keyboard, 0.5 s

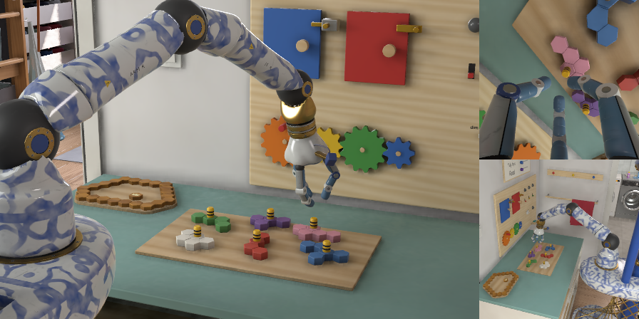R 161 542 1528, 20 97 15, -98 20 2, 27, tips 0 -22 147, 19 11 147, -18 11 147. Base. Camera 641, 0 29 96, 100 0 0

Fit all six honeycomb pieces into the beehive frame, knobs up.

> f20 i1 l2
